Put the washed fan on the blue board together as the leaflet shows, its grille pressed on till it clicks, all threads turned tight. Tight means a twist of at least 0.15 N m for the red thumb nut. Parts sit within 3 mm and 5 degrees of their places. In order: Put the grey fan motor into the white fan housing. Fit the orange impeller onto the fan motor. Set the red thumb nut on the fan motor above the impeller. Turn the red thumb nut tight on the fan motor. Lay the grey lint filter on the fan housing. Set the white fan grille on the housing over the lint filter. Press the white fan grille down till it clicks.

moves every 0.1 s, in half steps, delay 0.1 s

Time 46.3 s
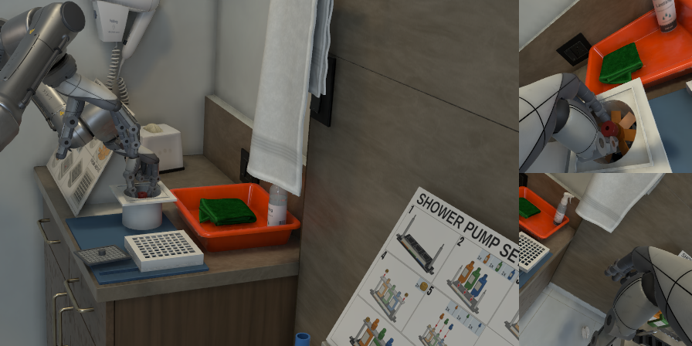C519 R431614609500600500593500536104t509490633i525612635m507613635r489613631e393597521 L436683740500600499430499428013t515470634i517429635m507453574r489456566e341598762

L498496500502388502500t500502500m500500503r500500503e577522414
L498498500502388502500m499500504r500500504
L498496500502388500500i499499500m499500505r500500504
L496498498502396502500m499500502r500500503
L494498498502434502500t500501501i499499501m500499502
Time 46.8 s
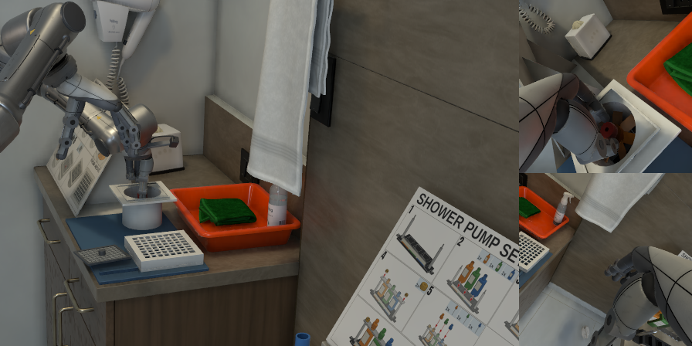C519 R432614608500600500593500536104t509490633i525612635m507613635r489613631e393597521 L436682740501600499533499406016t515472634i516426635m507454579r489456570e360607738

hold
hold
Lm500500501
hold
hold
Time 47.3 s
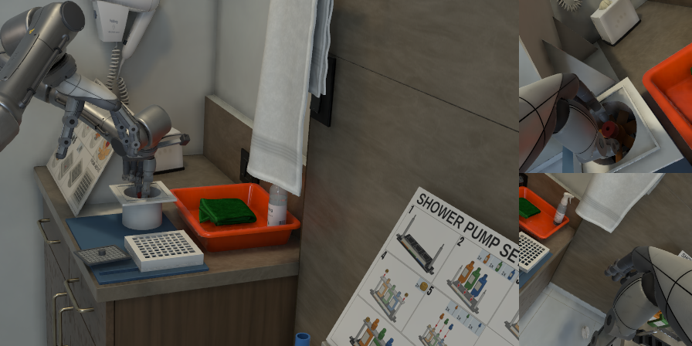C519 R431614609500600500593500536104t509490633i525612635m507613635r489613631e393597521 L436682740500600500543500410018t515473635i516425636m507453580r489456571e362608735

L498498500500478500500t501495500i500505500e516508465
L498498502500464500500t501495499i501506499
L498498500500492500500t501486496i502514496m500500498r500500498
L496500500500534500500t500498500i500502500m500500501r500500501
L494498504500572500500t500493498i500509498m500500499r500500499e466474566
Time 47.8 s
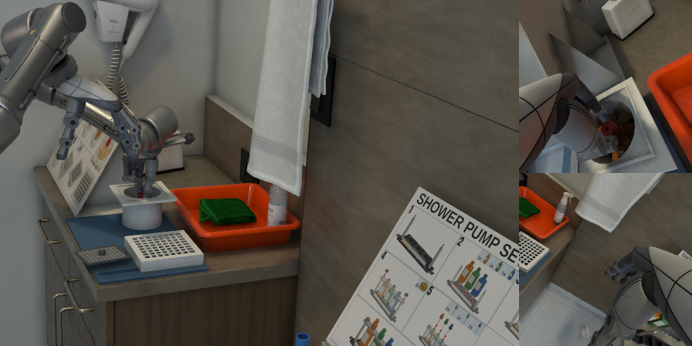C519 R432614608499600501593500536104t509490633i525612635m507613635r489613631e393597521 L436683739500600500545500411009t516467634i517430635m507453579r489456570e362608733

L494498504500598500500t501483495i502519494m500500497r500500498
L494498502500608500500t503474491i505527490r500500497e445466585
L496498500498610500500t502478493i504521492m500500496r500500497
L496498500498612500500t502481494i503519494m500500497r500500497e435478578
L496498500498614498500t501484495i500516494m500500497r500500497e432478574
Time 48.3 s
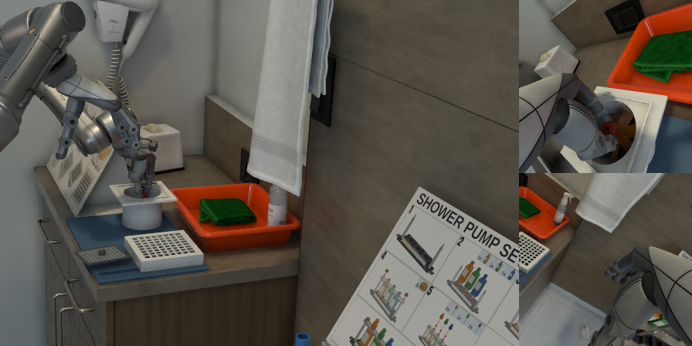C519 R432614608499600501593500536104t509490633i525612635m507613635r489613631e393597520 L436682740499600501462500407008t516467634i519432635m507453575r489456567e352601751

L496498500498612498500t501487496i500513496m500500497r500500497
L496498502498608500500t501491498i501509498
Re504502506 L496498502498588500500t500497499i501503499m500500501r500500501e460488534
L498498502496560498500t500501500i501500500
L498498502496512498500
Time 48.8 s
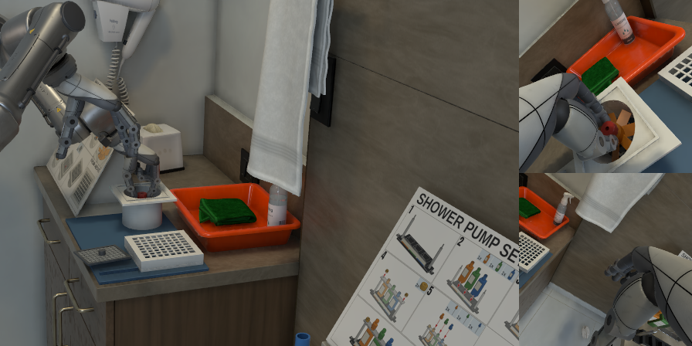C519 R432614609500600500593500536104t509490633i525612635m507613635r489613631e393597520 L436682740500600501403500477010t516468634i517430636m507453574r489456565e335595767

L498500502498468500500t500501500i501500500
L498500500500428500500t500501500e536516472
L500498498500400500500t499503500i500498500
L500496500500388500500i500497500e570520438
L498498500502388500500
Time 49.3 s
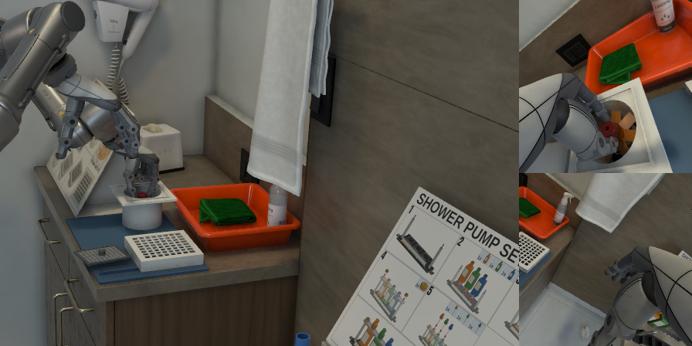C519 R431614609500600500593500536104t509490633i525612635m507613635r489613631e393597521 L436683740500600499430499429013t515470634i518429636m507453574r489456566e341598762

L498496498502388500500t500501500i500498500m500500502r500500502e577526416
L498498498502388502500t500501500i499499500m500500504r500500504
L498496500502388502500t500501500m500500505
L498498500502392502500t500499500i498502499m500500504r500500504e564536391
L496498498502412502500t501496501i499505500
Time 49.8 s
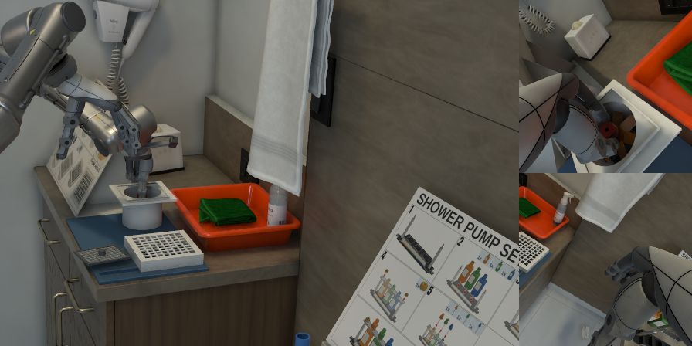C519 R432614608500600500593500536104t509490633i525612635m507613635r489613631e393597521 L436682740501600499524499403016t515472634i517426636m507453578r489456570e357605743

L496496498502440502500t500494499i500507499r500500501
L494498500502488500500t500499500i500501500
L496498502500532500500t500499500
L496498504500572500500t501493499i501507499r500500499
L496498502500598500500t501484496i502516496m500500497r500500497e453468581
